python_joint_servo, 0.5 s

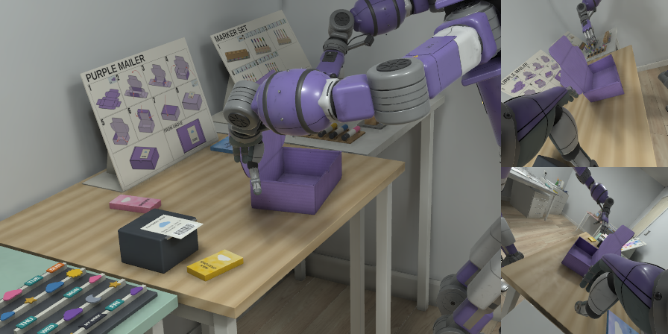R joints 91 76 -81 104 124 -55 -72, 423 -253 912, 2 13 -99, 15 98 13, 26, tips 15 26 124, 21 68 126, 4 67 125, -13 67 121. L joints 95 73 -80 90 119 -60 -66, 479 320 922, 1 -3 -100, -34 94 -3, 96, tips 16 36 107, 21 -130 107, 4 -130 108, -13 -131 105. Torso joints 435. Base. Camera 42 1823 1548, 26 -90 -36, -96 -26 -5
right.servo_j([1.589, 1.334, -1.415, 1.814, 2.165, -0.963, -1.255])
right.gripper.move(0.026)
right.move_thumb(0.015, 0.026, 0.124)
right.move_index(0.021, 0.068, 0.126)
right.move_middle(0.004, 0.067, 0.125)
right.move_ring(-0.013, 0.067, 0.121)
left.servo_j([1.664, 1.277, -1.395, 1.573, 2.083, -1.056, -1.145])
left.gripper.move(0.096)
left.move_thumb(0.016, 0.036, 0.107)
left.move_index(0.021, -0.130, 0.107)
left.move_middle(0.004, -0.130, 0.108)
left.move_ring(-0.013, -0.131, 0.105)
torso.move(0.435)
base.move(0.000, 0.000, 0.000)

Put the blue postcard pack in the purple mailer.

right.gripper.move(0.096)
right.move_thumb(0.013, -0.036, 0.107)
right.move_index(0.021, 0.126, 0.109)
right.move_middle(0.004, 0.127, 0.110)
right.move_ring(-0.013, 0.130, 0.104)
